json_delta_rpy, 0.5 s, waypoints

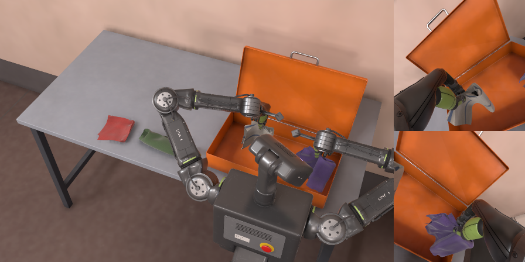R 392 -107 225, 3 2 -100, 100 -2 3, 0, tips 14 36 125, 20 51 126, 4 52 126, -13 47 122, -28 49 109. L 417 126 266, 4 -1 -100, -100 4 -5, 0, tips 15 -36 125, 21 -52 126, 5 -51 126, -13 -47 122, -28 -49 109. Base. Camera -782 -145 1562, 61 28 -74, 40 -92 -2

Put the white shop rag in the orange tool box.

{"right": {"position": {"x": 0.5, "y": 2.9, "z": -63.5}, "rotation": {"roll": 0.7, "pitch": 8.2, "yaw": 0.1}, "thumb": {"thumb_x": 2.7, "thumb_y": 23.8, "thumb_z": -8.9}, "index": {"index_x": 0.1, "index_y": -12.9, "index_z": -5.1}, "middle": {"middle_x": 0.6, "middle_y": -7.0, "middle_z": -3.6}, "ring": {"ring_x": 0.1, "ring_y": -0.3, "ring_z": -0.1}, "little": {"little_x": -0.1, "little_y": 0.4, "little_z": 0.5}}, "left": {"position": {"x": 0.0, "y": 0.1, "z": 0.0}, "rotation": {"roll": 0.1, "pitch": 0.0, "yaw": 0.0}, "thumb": {"thumb_x": 2.3, "thumb_y": -23.4, "thumb_z": -8.9}, "index": {"index_x": -1.2, "index_y": 13.2, "index_z": -5.1}, "middle": {"middle_x": 0.1, "middle_y": 6.5, "middle_z": -3.2}, "ring": {"ring_x": 0.1, "ring_y": -0.4, "ring_z": -0.2}, "little": {"little_x": 0.3, "little_y": -0.1, "little_z": 0.0}}}
